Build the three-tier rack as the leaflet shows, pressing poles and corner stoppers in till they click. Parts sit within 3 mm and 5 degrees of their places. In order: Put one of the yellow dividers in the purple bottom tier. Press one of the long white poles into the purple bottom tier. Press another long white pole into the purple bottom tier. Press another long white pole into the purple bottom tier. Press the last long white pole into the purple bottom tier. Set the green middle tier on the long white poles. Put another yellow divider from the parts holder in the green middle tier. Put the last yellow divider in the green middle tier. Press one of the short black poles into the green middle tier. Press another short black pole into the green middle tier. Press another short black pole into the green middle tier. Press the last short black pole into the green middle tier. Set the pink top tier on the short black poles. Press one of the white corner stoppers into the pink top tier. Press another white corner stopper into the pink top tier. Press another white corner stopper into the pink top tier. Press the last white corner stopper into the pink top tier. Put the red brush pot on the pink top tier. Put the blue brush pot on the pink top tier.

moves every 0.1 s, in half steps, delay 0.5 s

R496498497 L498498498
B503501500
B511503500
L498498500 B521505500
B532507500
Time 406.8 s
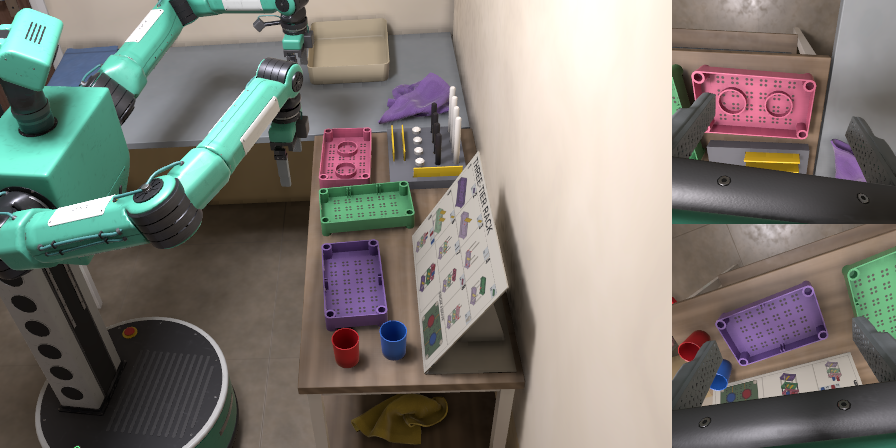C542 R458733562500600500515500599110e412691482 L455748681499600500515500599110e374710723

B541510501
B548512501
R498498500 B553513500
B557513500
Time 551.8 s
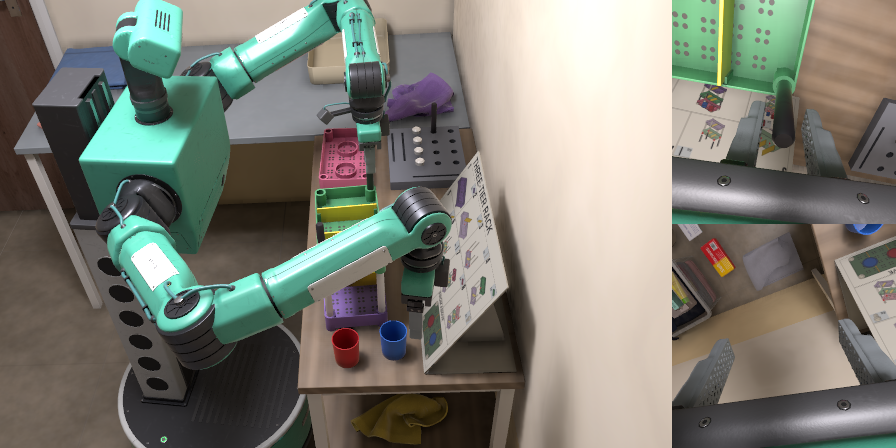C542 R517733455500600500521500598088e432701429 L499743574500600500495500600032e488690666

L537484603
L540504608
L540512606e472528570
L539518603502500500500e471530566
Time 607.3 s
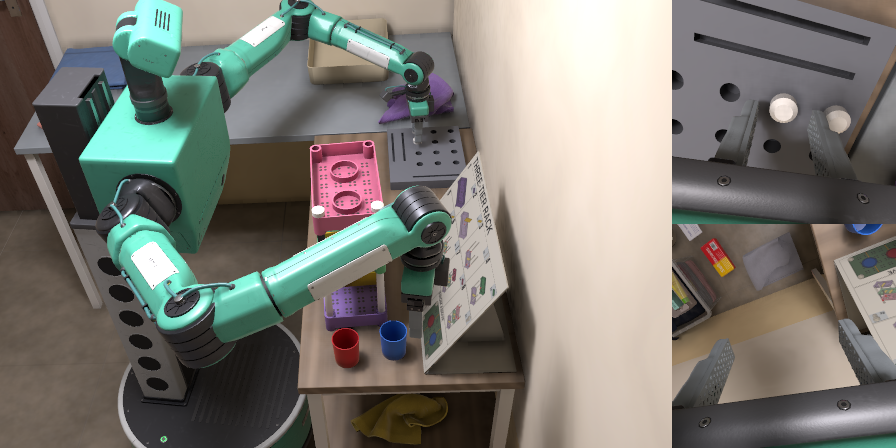C542 R517732456500600500521500598088e432701429 L533805679499600500495500600042e453726721

L498498500500500500460
L498498500500500500460
L498498500500500500470
L498498500
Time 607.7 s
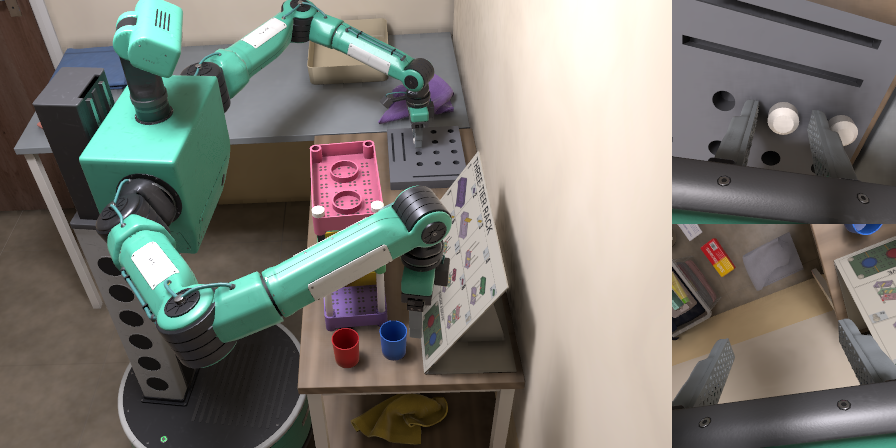C542 R517732456500600500521500598088e432701429 L533807679499600500495500600042e453727721

hold
hold
L498482500
L498462498
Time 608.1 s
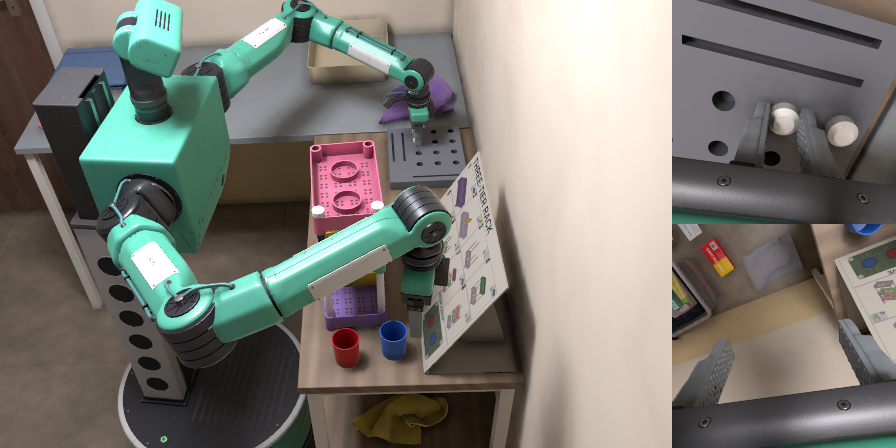C542 R517732456500600500521500598088e432701429 L533807679499600500495500600023e453727721

L495432493e496476501
L493410484
L488400467
L481406451
L476414436
L475420428
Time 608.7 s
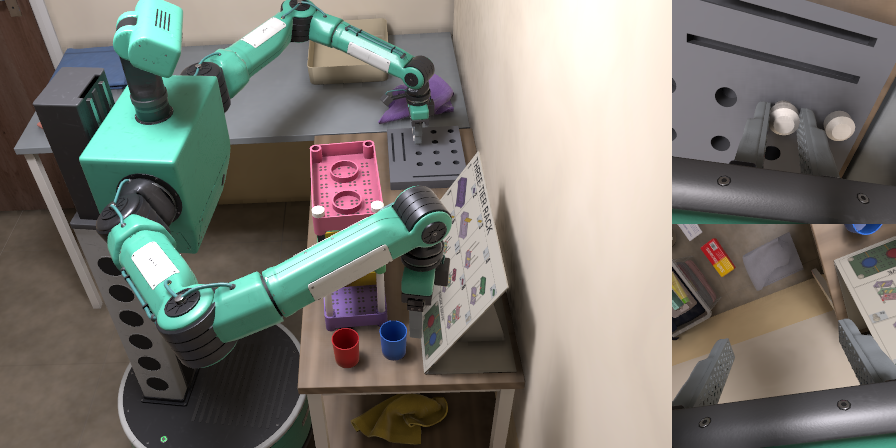C542 R517732456500600500521500598088e432701429 L533803679499600500495500600023e452725721

L473426419
L472432415e529470477
L470434415e532466474
L470436415e534468470
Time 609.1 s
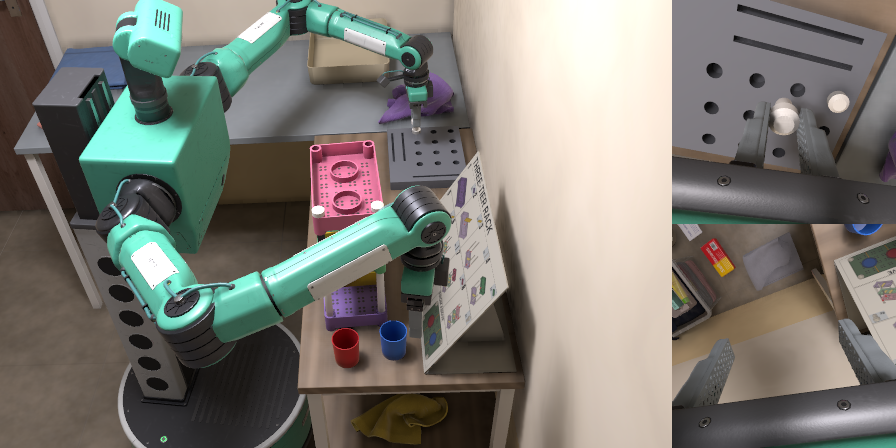C542 R517732456500600500521500598088e432702429 L531783672500600500495500600023e452720721

L470436413e537468467
L470438413e538466463
L470436415
L468436414
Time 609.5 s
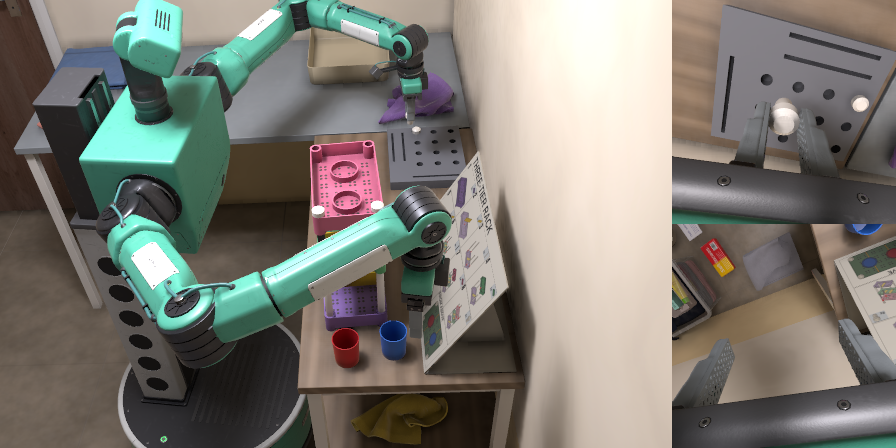C542 R517732456500600500521500598088e432701429 L526769655500600501495499600023e457714717

L468436412
L470438413
L470438413e535454444
L470440413e534452439
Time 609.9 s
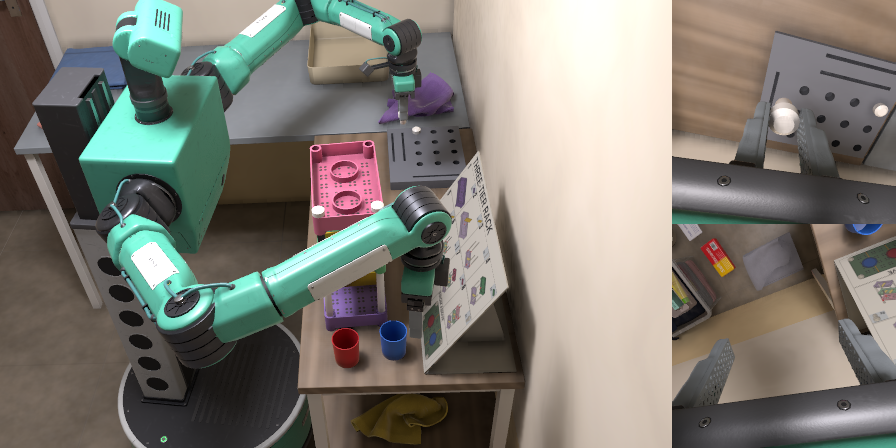C542 R517732456500600500521500598088e432702429 L520756637499600501495499600023e464707710

L468440412e533454435
L468440412e532456431
L468442412e528456428
L469444410e525456423
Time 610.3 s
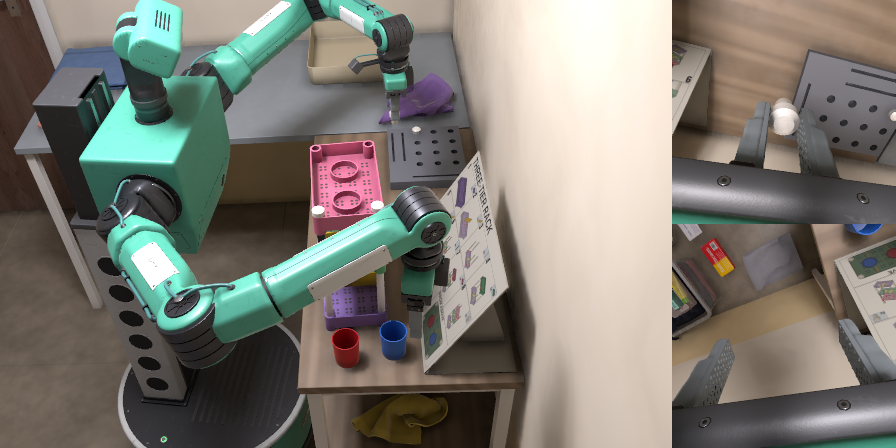C542 R517732456500600500521500598088e432702429 L514743619499600501495499600023e472699699

L467446410e522458421
L467450410e518460420
L471462419
L475478432
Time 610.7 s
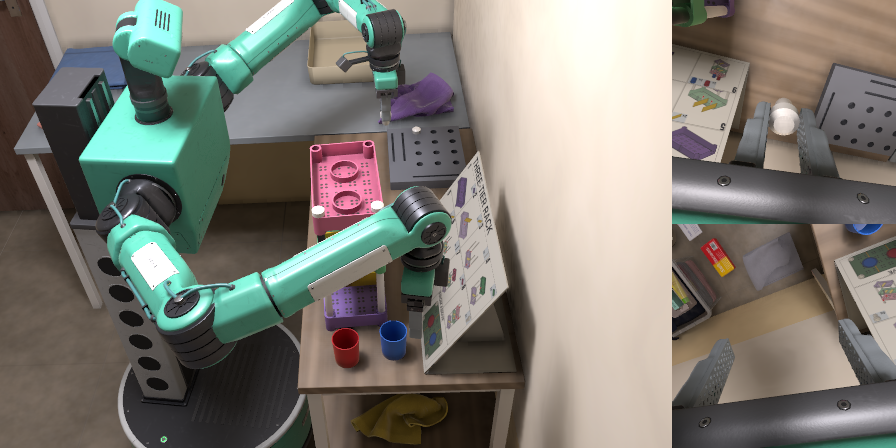C542 R517732455500600500521500598088e432701429 L508730601499600501495499600023e478689685

L484496456
L492510480
L496510497
L497504504
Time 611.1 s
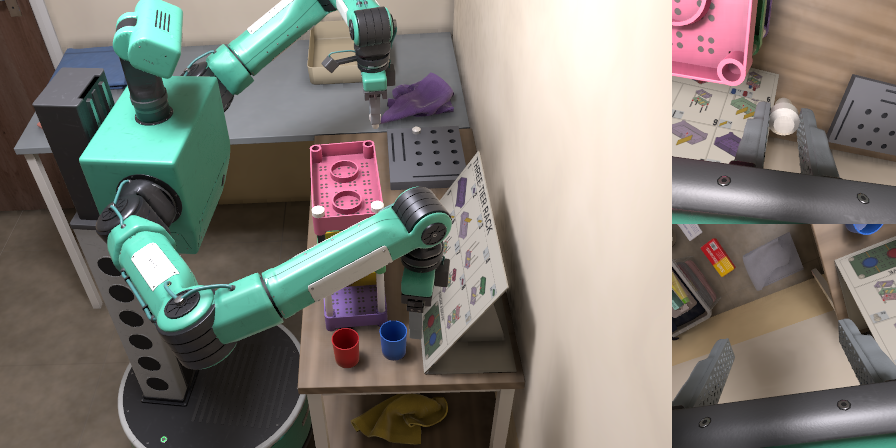C542 R517733455500600500521500598088e432702429 L501720582499600501495499600023e481680669

hold
hold
hold
hold
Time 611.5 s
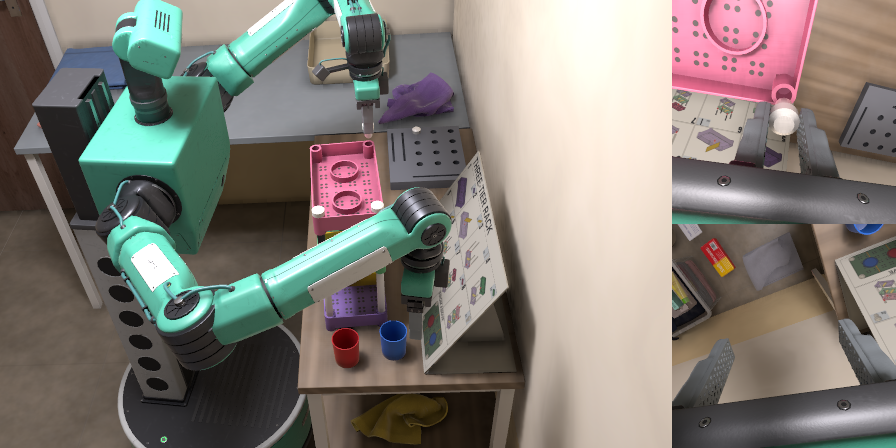C542 R517733455500600500521500598088e432702429 L499720573499600501495499600023e483679664

L499500506
hold
hold
hold
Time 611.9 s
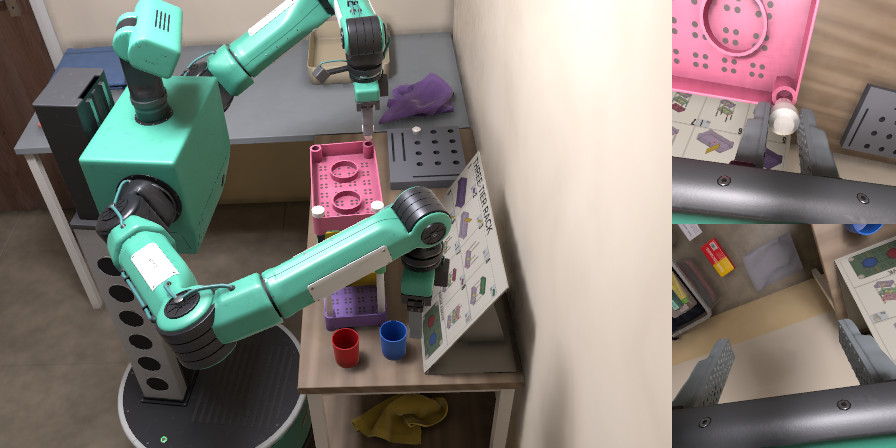C542 R517733455500600500521500598088e432702429 L499720573499600501495499600023e483679664

L498510502
L496520501
L497528504
L497530504
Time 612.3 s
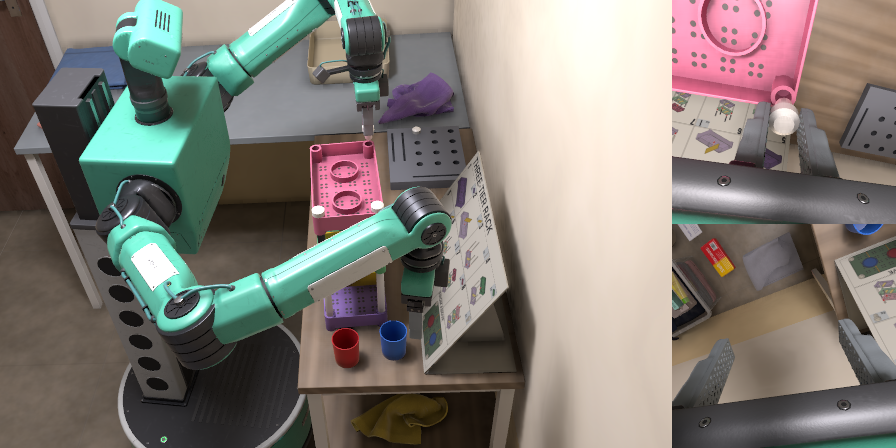C542 R517733455500600500521500598088e432702429 L499720574499600501495499600023e483680664

L498532502
L498532502
L498528502e504508501
L498522502
L499516504
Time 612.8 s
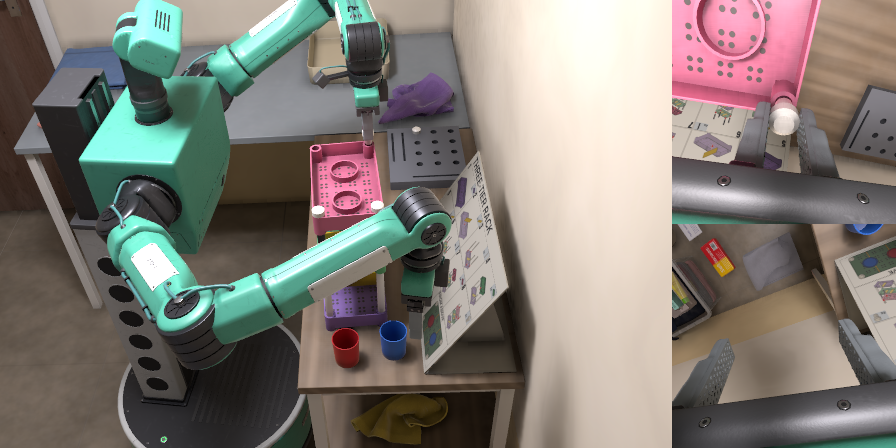C542 R517733455500600500521500598088e432702429 L499725574499600501495499600023e484682665

L500504502
L500498502
L498492502
hold
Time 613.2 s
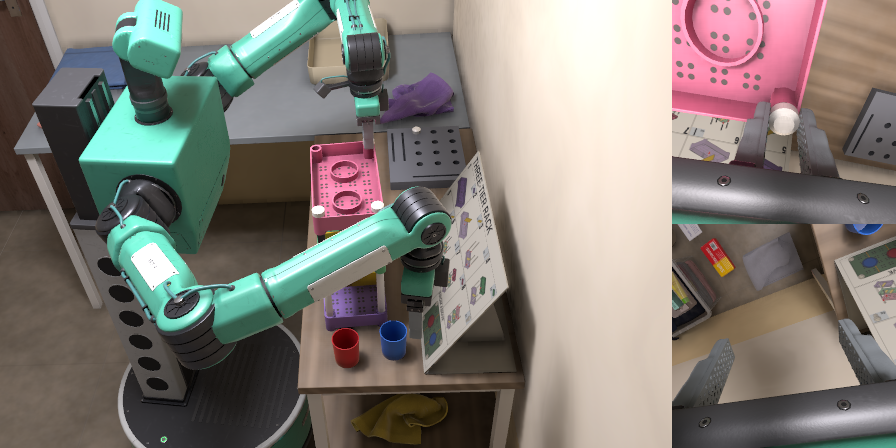C542 R517732455500600500521500598088e432701429 L498729573500600500495500600023e485683665

L495492503
hold
hold
L500498502
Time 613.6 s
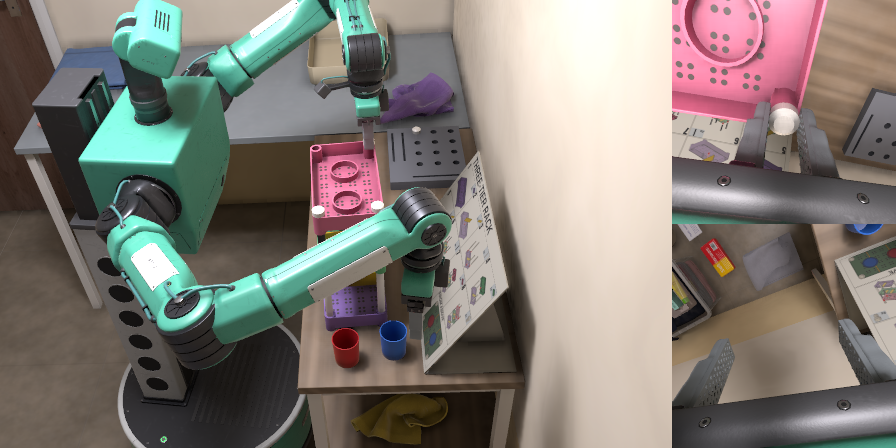C542 R517733455500600500521500598088e432702429 L499729573499600501495499600023e485683665

L500502502
L498504502498500502519
hold
L497500504
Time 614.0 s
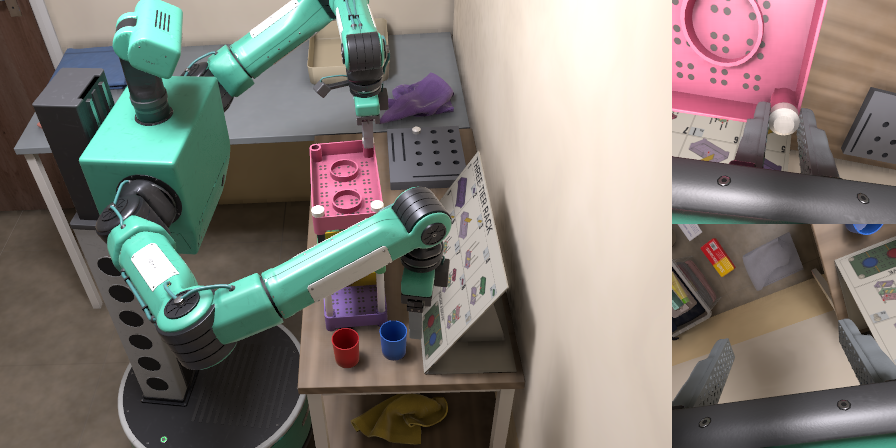C542 R517732455500600500521500598088e432702429 L498728573500600501495499600023e484682665

hold
L498498502
L498482502
L499466506
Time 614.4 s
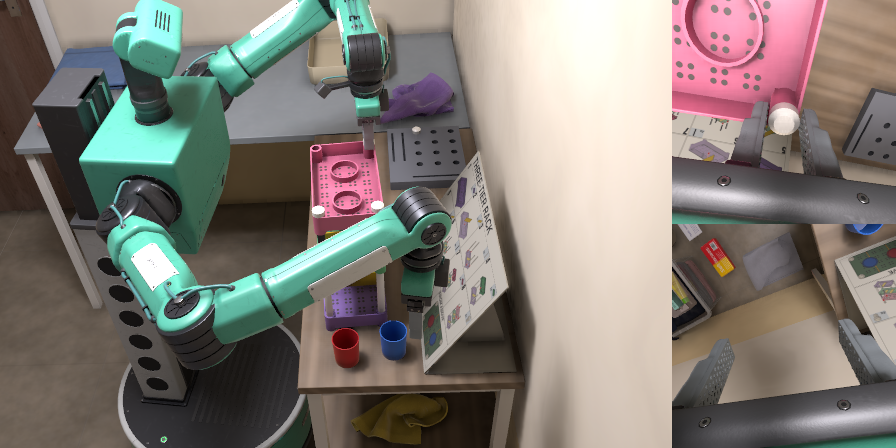C542 R517732455500600500521500598088e432702429 L499729573499600501495499600042e485683665

L502450519
L507444538
L516464566
L525492592e478514569
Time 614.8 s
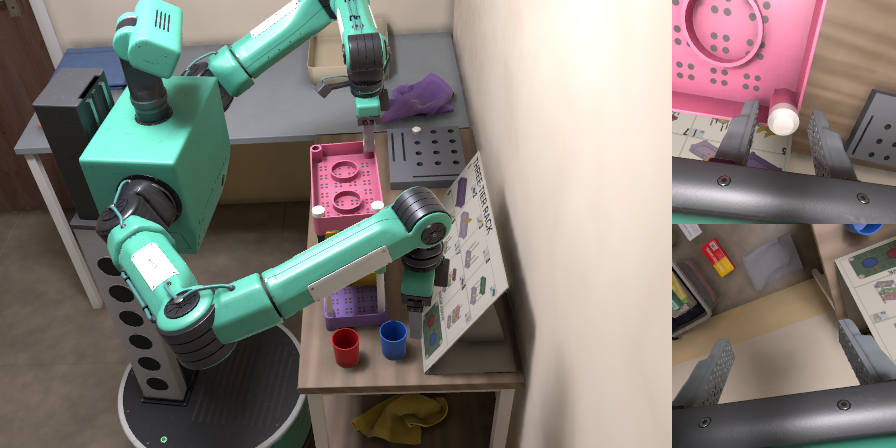C542 R517733455500600500521500598088e432702429 L499728573499600500495500600042e484683665

L528518605
L528532605
L527542601
L526544599
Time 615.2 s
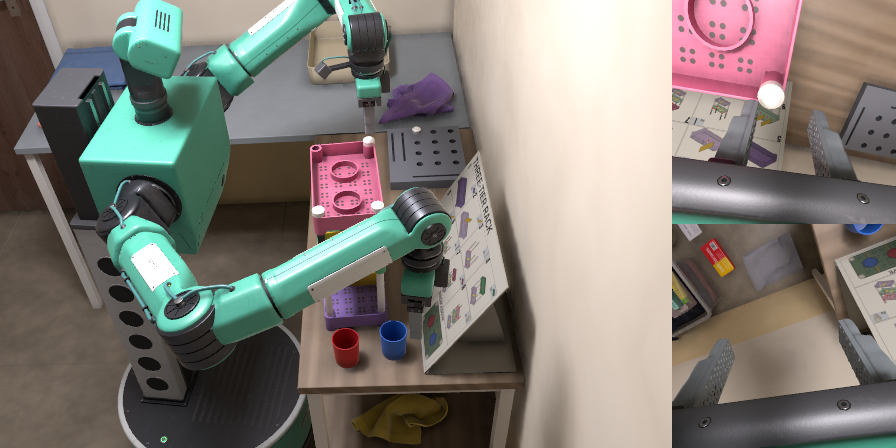C542 R517733455500600500521500598088e432702429 L501719580499600500495500600042e482681670

L526546599e468542569
L526550599e465540564
L526552595
L526554595
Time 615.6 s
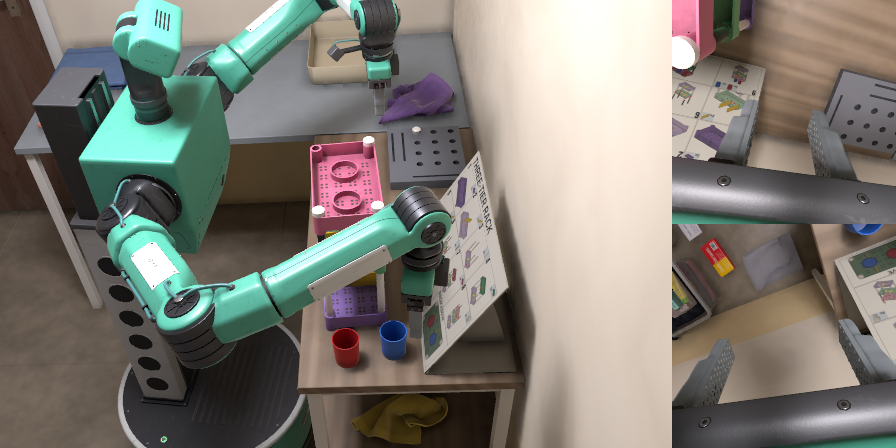C542 R517732455500600500521500598088e432701429 L507725602499600500495500600042e476689688

L524554594
L524554594500498498500
L525556592e461536543
L525556592e464532536
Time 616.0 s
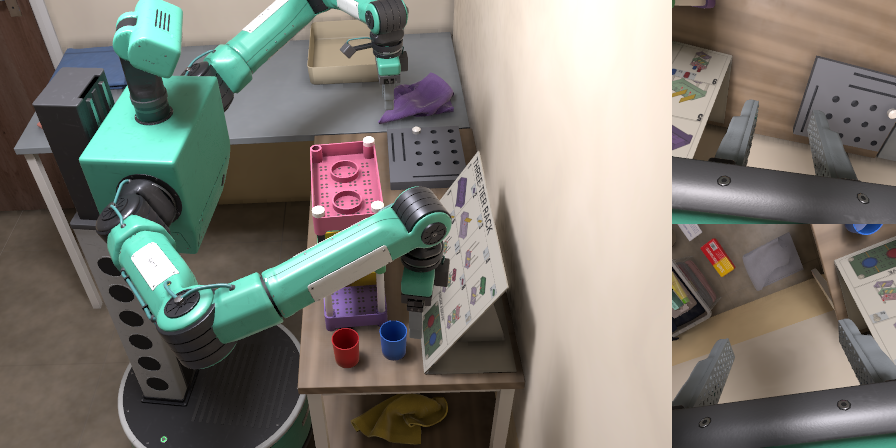C542 R517732455500600500521500598088e432702429 L513735622499600500495500600042e469698702

L525556591e465532534
L525558592e468530528
L525560591
L525558591
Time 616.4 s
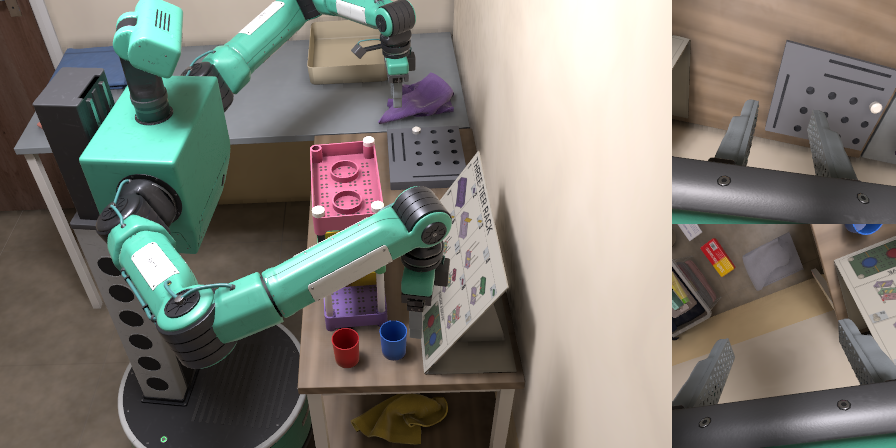C542 R517732456500600500521500598088e432702429 L518747641499600500494500600042e461707713

L523558590
L523560590
L524562588
L524566584
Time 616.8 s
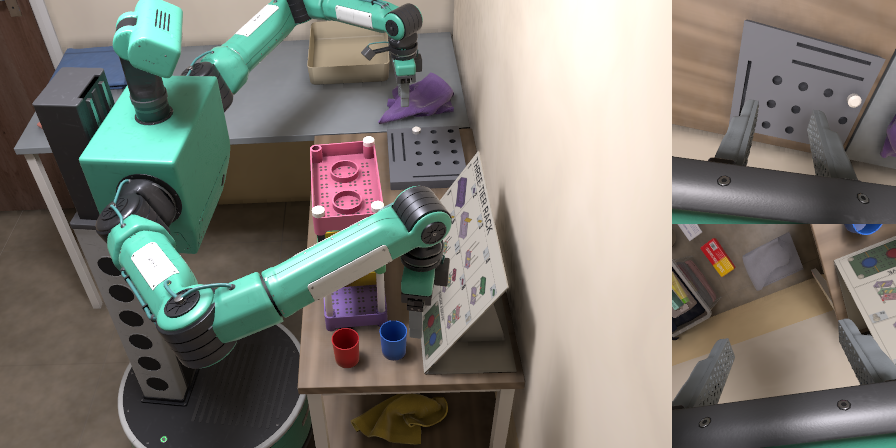C542 R517732456500600500521500598088e432702429 L524759660499600499494500600042e453714720

L520576573e493514505
L515584558
L509584538
L504578521
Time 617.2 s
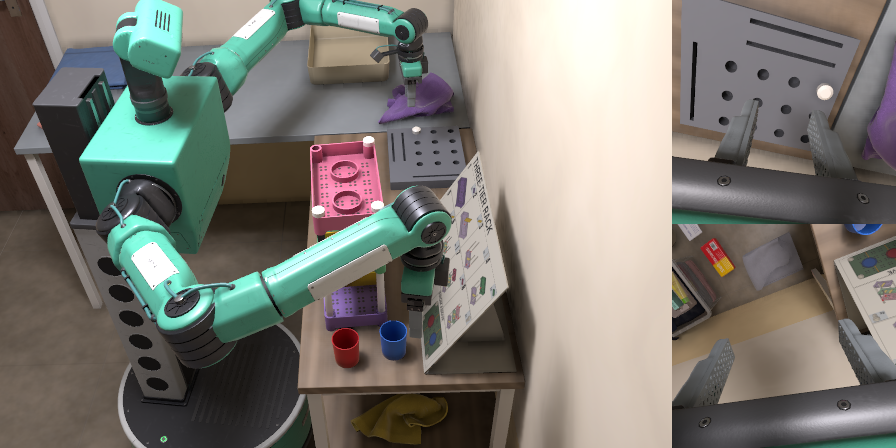C542 R517732456500600500521500598088e432702429 L530772679499600499494501600042e448719724

L500556508
L500534500
L498514498
hold
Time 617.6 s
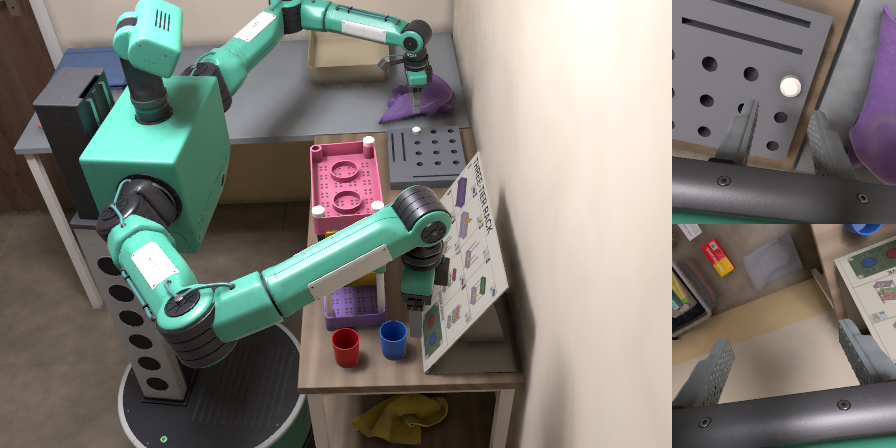C542 R517732456500600500521500598088e432702429 L533790691499600499494501600042e447723724

hold
hold
hold
hold
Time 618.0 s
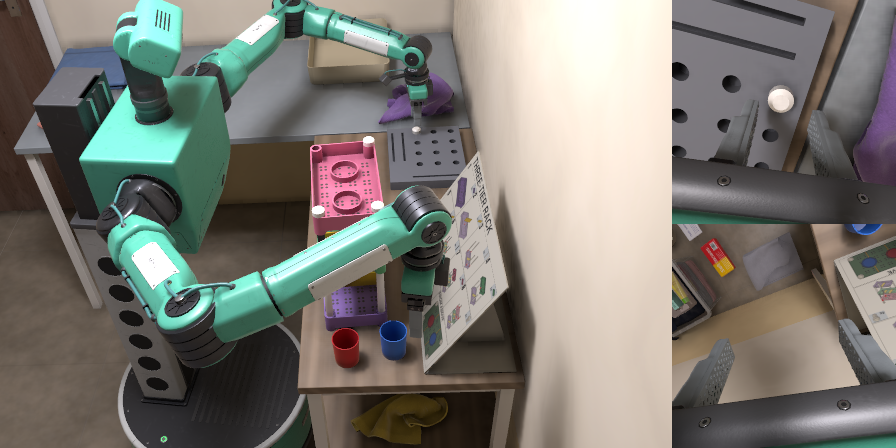C542 R517732456500600500521500598088e432702429 L534798692499600500494500600042e447725724

L499496496
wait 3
L498508500
L498520500500502500500
L498532500
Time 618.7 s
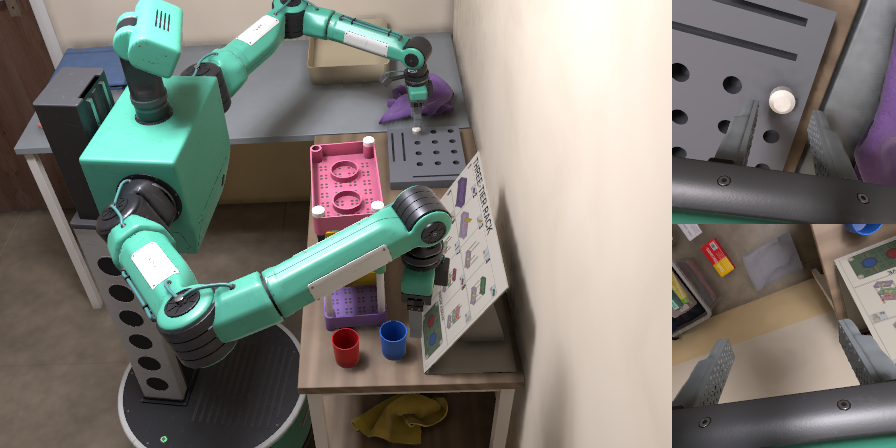C542 R517732456500600500521500598088e432702429 L534798692499600500494500600042e447725724

L498536500
L498530500
L498518500
L498508498
hold
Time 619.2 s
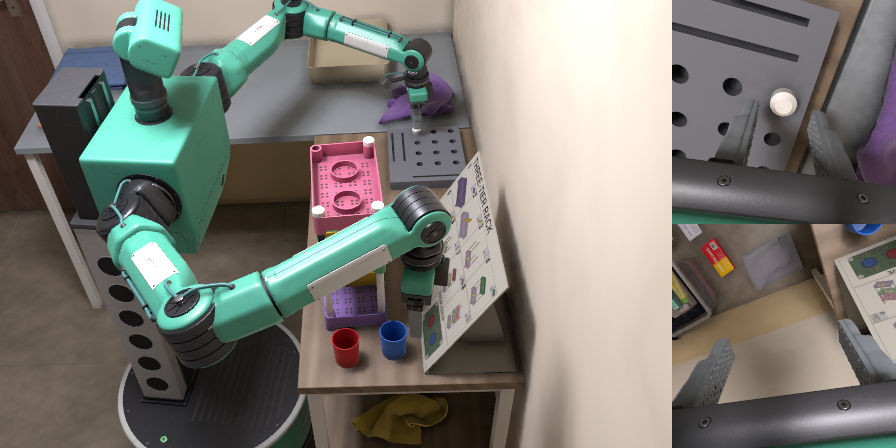C542 R517732456500600500521500598088e432702429 L534801692499600500495500600042e448726724

L498498500
L498496500500500500460
L498496500500500500460
L498498500500500500472
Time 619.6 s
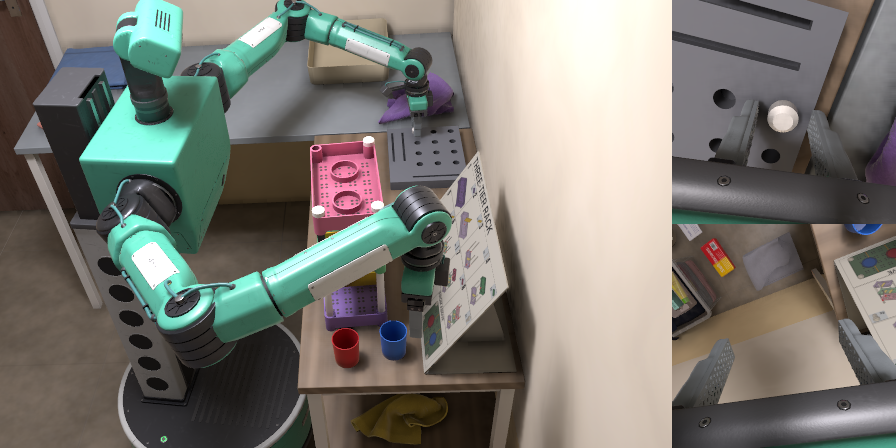C542 R517732456500600500521500598088e432702429 L534807692499600500495500600042e449728723

hold
hold
hold
hold
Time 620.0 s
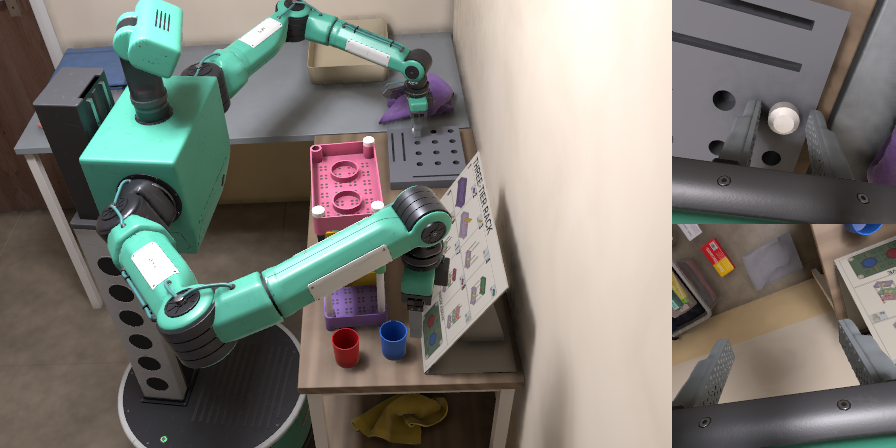C542 R517732456500600500521500598088e432702429 L534807692499600500495500600023e449728723

hold
L498480500
L498458500e498486500
L495426495e493478503
L492402490e493474503
L485392475
L474398454
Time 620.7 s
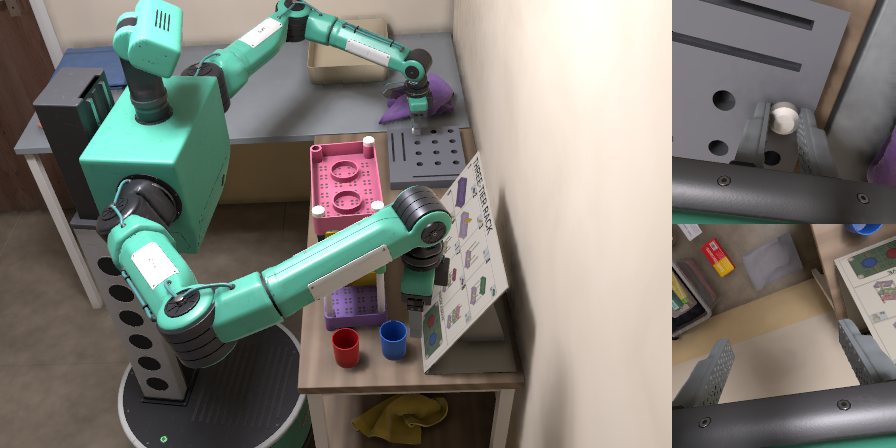C542 R517732456500600500521500598088e432702429 L534806692499600500495500600023e449728723

L464414434
L456428422
L452436411
L451440409e514478491
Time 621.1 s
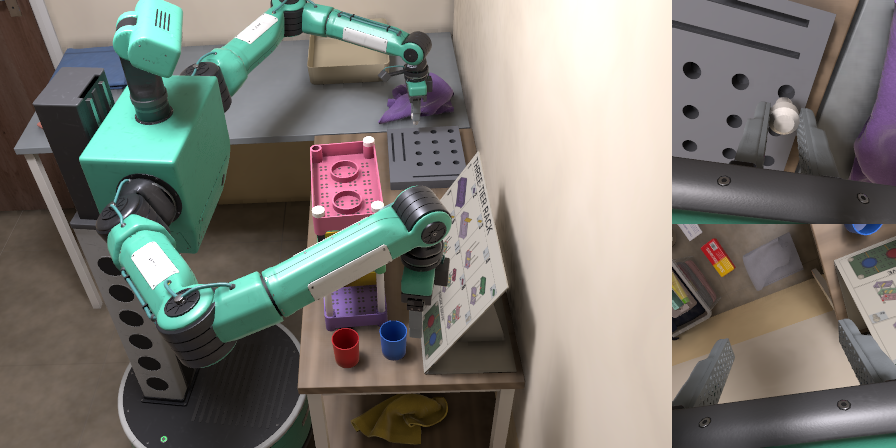C542 R517732456500600500521500598088e432702429 L532786688500600500495500600023e446723725

L451442407500500500500
L449444408
L449444406
L449444406
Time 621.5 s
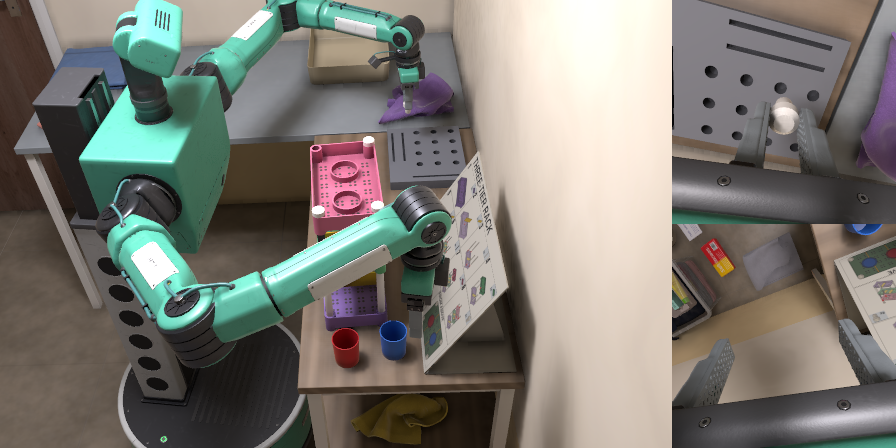C542 R517732456500600500521500598088e432701429 L524773674500600500495500600023e445720725

L451444407e538466471
L451444407e541460465
L449446406e542456461
L449446406
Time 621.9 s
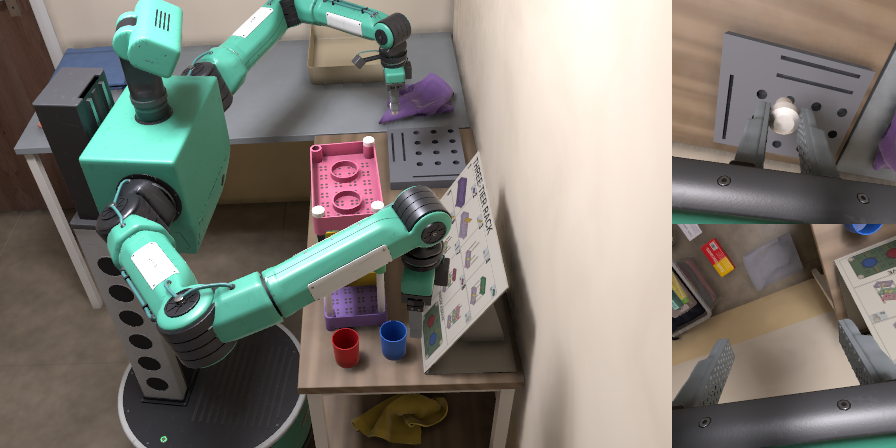C542 R517732456500600500521500598088e432702429 L514761656500600501495499600023e449715722

L449446408
L451446409
L449446408
L449446408e541444435
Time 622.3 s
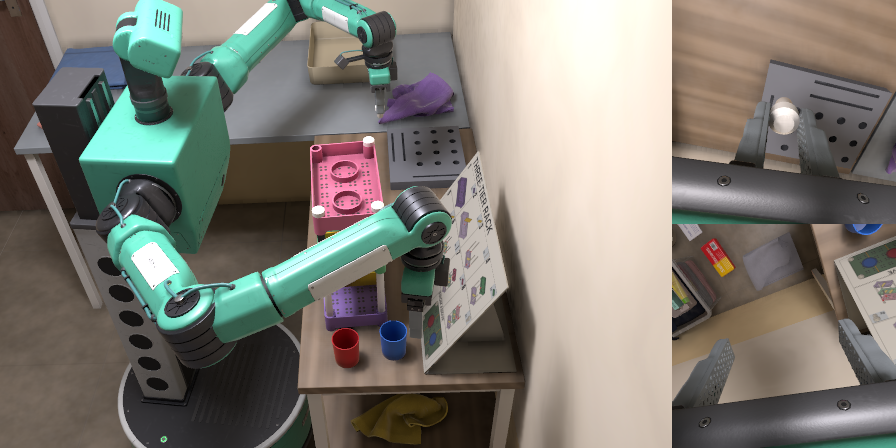C542 R517732456500600500521500598088e432701429 L504750636500600501495499600023e457708716

L449448406
L449448406
L449450406
L449450408
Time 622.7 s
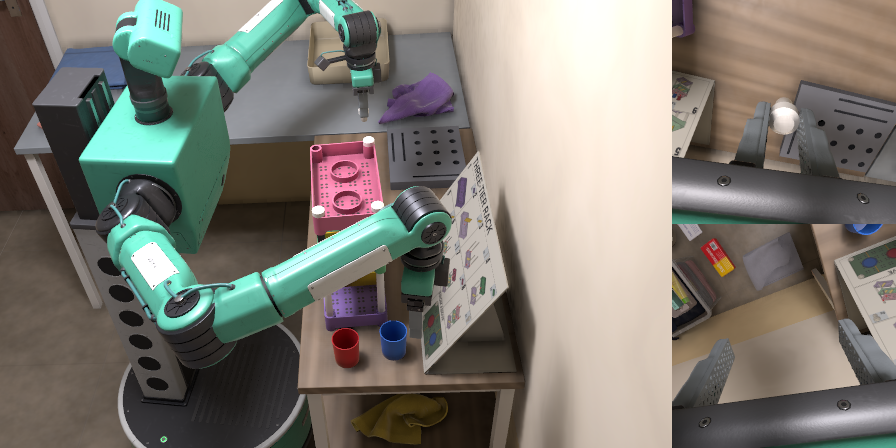C542 R517732456500600500521500598088e432702429 L494739617500600501495499600023e466698705

L447452406e521442412
L447456406e516442409
L449466415e513452415
L457478426e511468425
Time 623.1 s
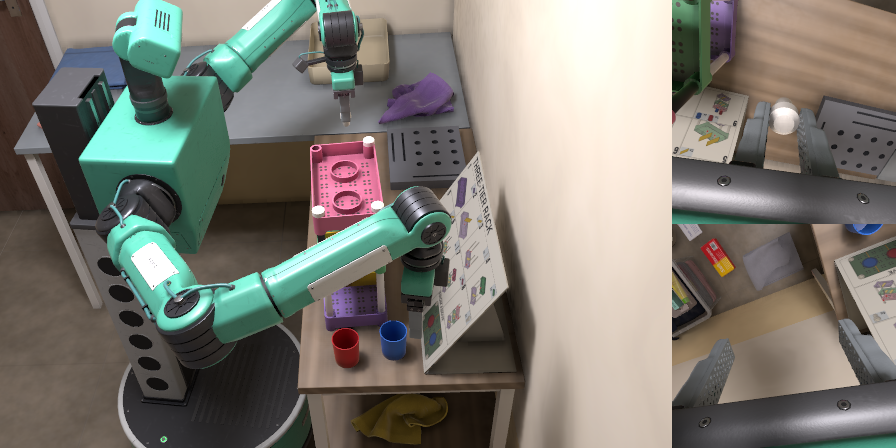C542 R517732455500600500521500598088e432701429 L484728598500600501495499600023e474686689

L471496451e510484449
L484510477
L493510495
hold
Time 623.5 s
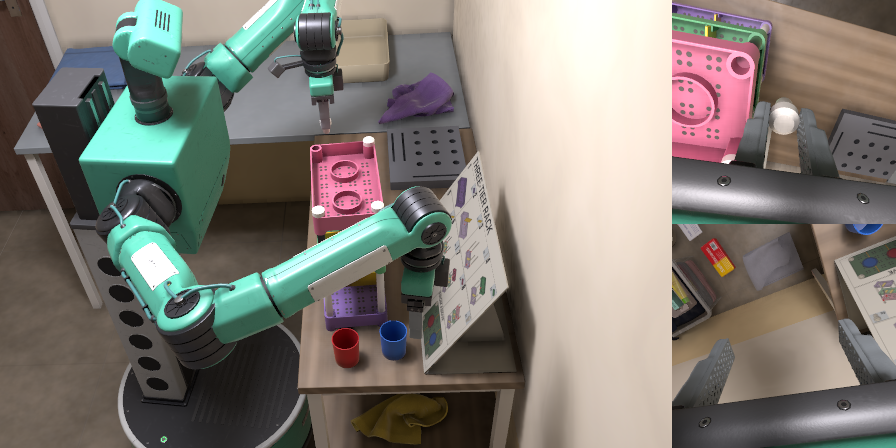C542 R517732455500600500521500598088e432701429 L473720579500600501495499600023e477674671

hold
hold
hold
hold
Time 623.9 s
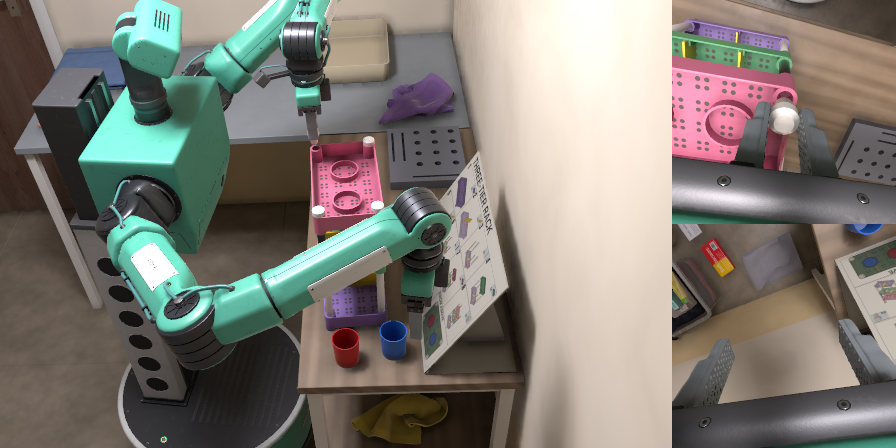C542 R517733455500600500521500598088e432701429 L470720571500600500495500600023e478672664

L499500506
L498500508
L499500506
hold
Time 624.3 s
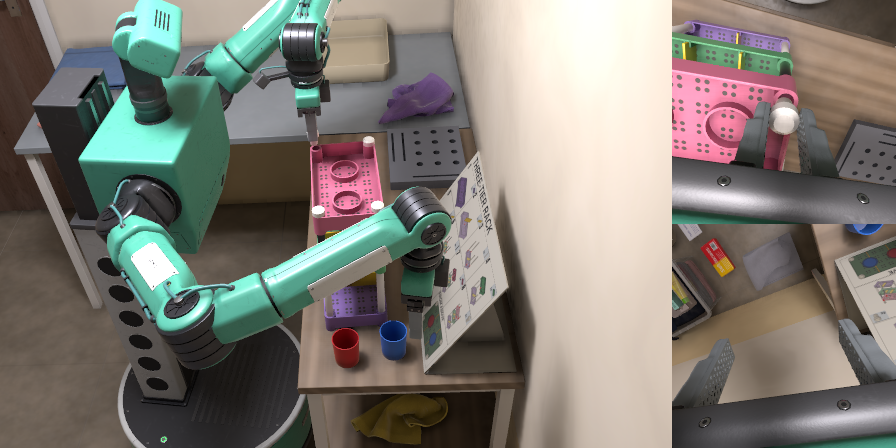C542 R517733455500600500521500598088e432701429 L469720571500600500495499600023e478672664

hold
L500508502
L499518504500500502500
L499528504
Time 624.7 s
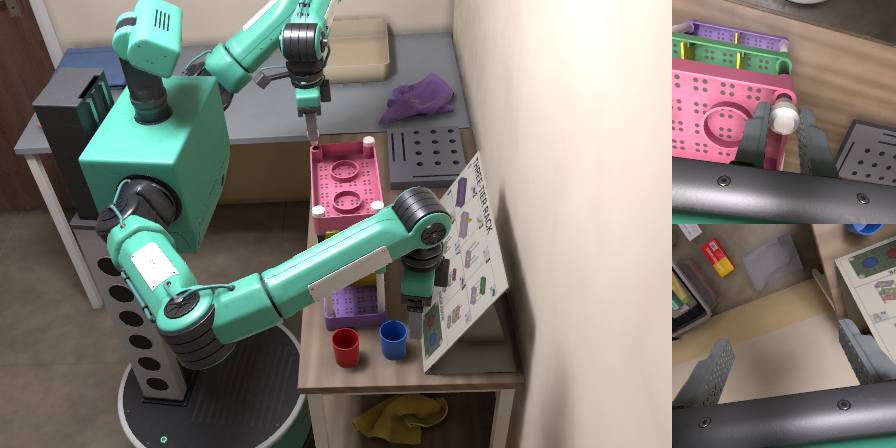C542 R517732455500600500521500598088e432701429 L470720572500600500495500600023e478672664

L500530502
L500532502
L498530502
L497526504
L497524504
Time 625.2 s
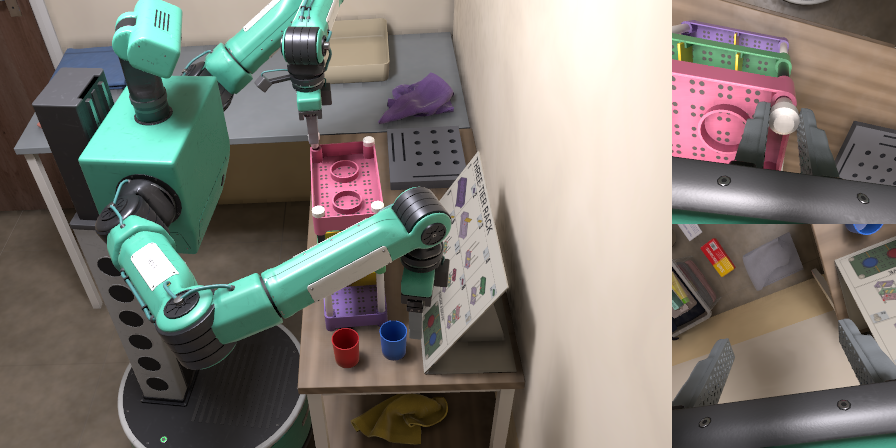C542 R517733455500600500521500598088e432701429 L470724572499600501495499600023e480674665

L499516504
L499506504
L500498502
L497494504
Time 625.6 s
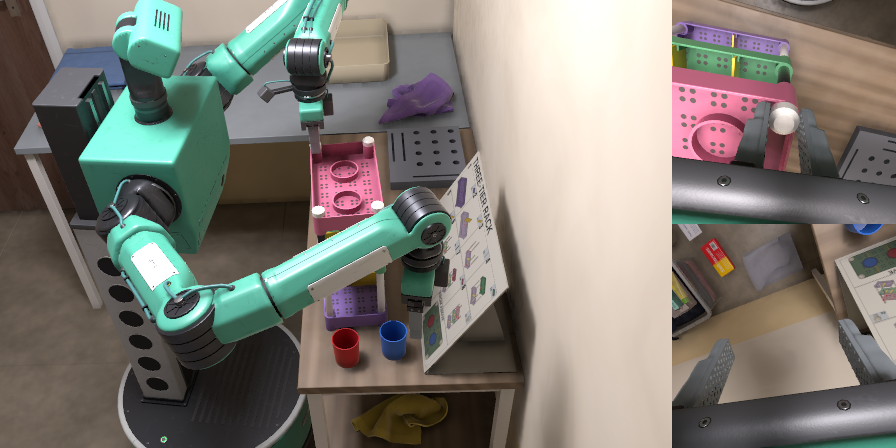C542 R517732455500600500521500598088e432701429 L470729572499600500495500600023e481676664

L497492504
hold
hold
hold
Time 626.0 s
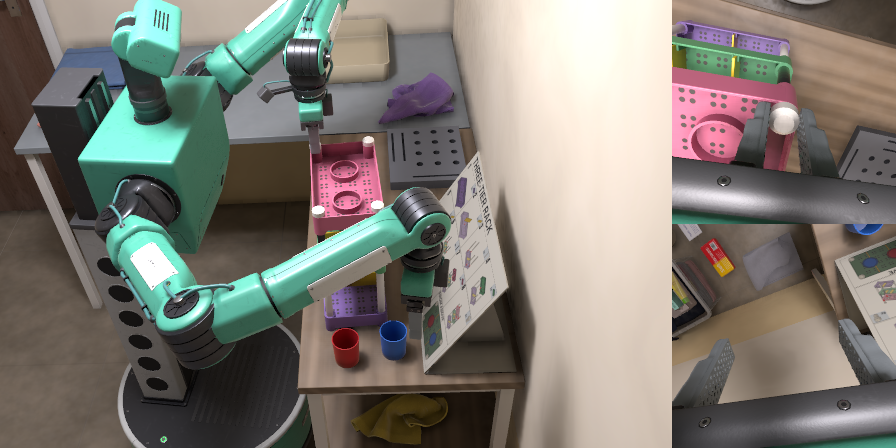C542 R517733455500600500521500598088e432702429 L470729572499600500495500600023e481676665

L498502502
L498504502500500498519
hold
L497500504
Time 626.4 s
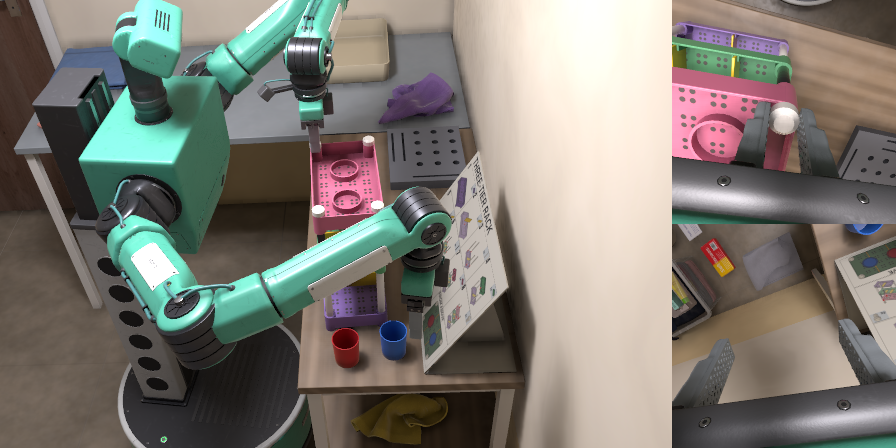C542 R517732455500600500521500598088e432701429 L470728572498600501495499600023e481676664

hold
R497496504 L497498504
R497482504 L498484502e494492501
R495464505 L497462504e489484502
R482442519 L498432510e482478509
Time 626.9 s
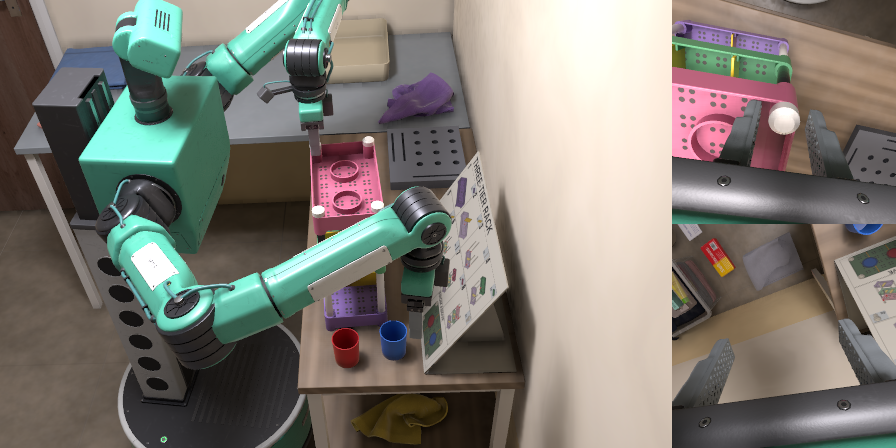C542 R517732455500600500521500598088e432701429 L470729572499600501495499600042e481676664

R466430536e494462509 L498412522e476476518
R448440559e482458507 L496412550e472484541
R434458575e478468500 L497426577e469496563
R429480582e479486494 L499452598e468514581
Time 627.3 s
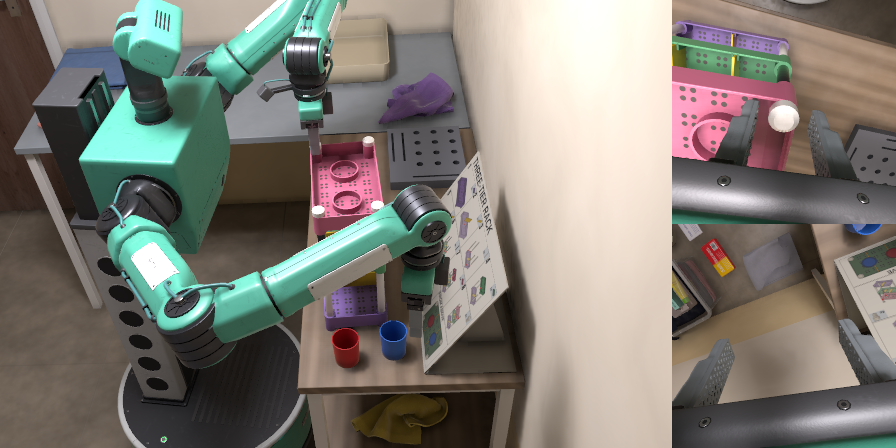C542 R517729455500600500521500598088e432700430 L470725572499600501495499600042e480674664

R427496583e483494493 L500472606500500500500e466526591
R427508583e485498493 L500490612e465538597
R427516582 L499500612e461544596
R428528578 L499510612
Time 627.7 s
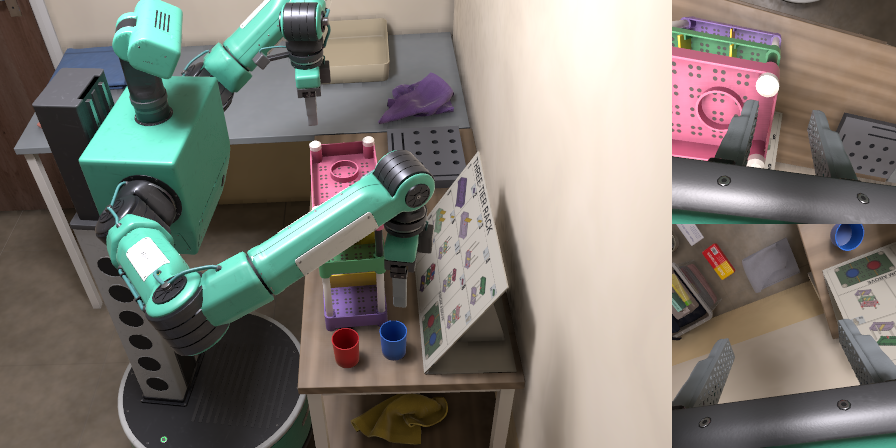C542 R507718466500600500521500598088e428693430 L470709581499600501495499600042e473670672

R433544572 L499516612
R448568557 L499528608
R464588540e502526490 L500542602
R480602520e502534488 L501558588500500498500
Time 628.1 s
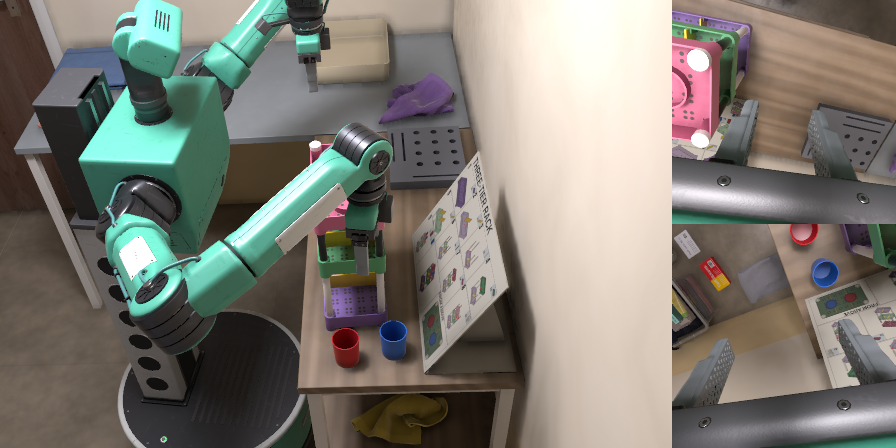C542 R493719483500600499521500598088e424692428 L470705603499600500495500600042e466677692

R491606506e502538488 L499566569
R496608499e504542489 L497562544
R498608500e508550489 L498554522
R498608500 L498540508
